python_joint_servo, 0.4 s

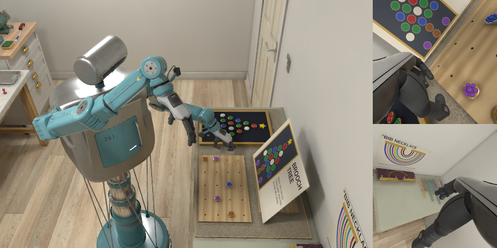R joints 122 -16 -54 38 55 -106 46, 505 56 621, 0 0 -100, 100 0 0, 96, tips 15 -12 123, 21 106 124, 4 106 125. L joints -32 19 34 119 21 -61 19, 252 501 54, 0 0 -100, -82 -57 0, 23, tips 17 -20 107, 16 -73 108, 7 -44 74. Torso joints 457. Base. Camera 1201 -436 1386, -61 45 -65, 61 79 -3
right.servo_j([2.128, -0.271, -0.945, 0.655, 0.955, -1.853, 0.798])
right.gripper.move(0.096)
right.move_thumb(0.015, -0.012, 0.123)
right.move_index(0.021, 0.106, 0.124)
right.move_middle(0.004, 0.106, 0.125)
left.servo_j([-0.551, 0.326, 0.600, 2.082, 0.370, -1.070, 0.324])
left.gripper.move(0.023)
left.move_thumb(0.017, -0.020, 0.107)
left.move_index(0.016, -0.073, 0.108)
left.move_middle(0.007, -0.044, 0.074)
torso.move(0.457)
base.move(0.000, 0.000, 0.000)

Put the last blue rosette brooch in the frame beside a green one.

left.servo_j([-0.313, 0.369, 0.364, 2.026, 0.276, -1.158, 0.320])
left.move_middle(0.007, -0.044, 0.073)
